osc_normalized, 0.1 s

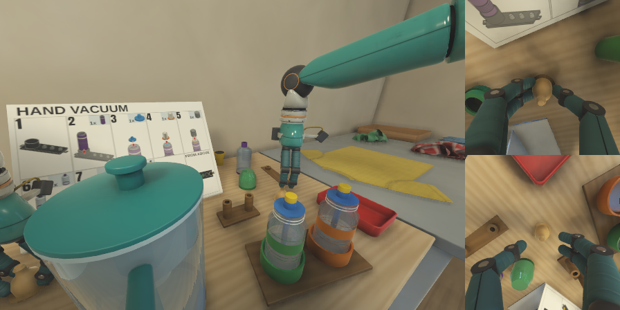R 566 -190 855, -3 1 -100, -96 28 4, 50, tips 0 -34 145, 12 33 146, -12 33 147. L 389 292 800, 1 5 -100, 1 -100 -5, 25, tips 0 23 145, 12 -19 147, -12 -20 147. Base. Head -5 21. Camera 200 -9 1062, 93 -9 -35, -10 -100 0

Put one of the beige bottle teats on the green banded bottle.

[0.000, 0.000, 0.000, 0.000, 0.000, 0.000, 0.20, 0.000, 0.000, 0.000, 0.000, 0.000, 0.000, 0.000, 0.000, 0.000, 0.000, -0.003, 0.031, 0.000, 0.000, 0.000, 0.85, 0.000, 0.000, 0.000, 0.000, 0.000, 0.000, 0.000, 0.000, 0.000, 0.000, 0.000, 0.000, 0.000, 0.000]
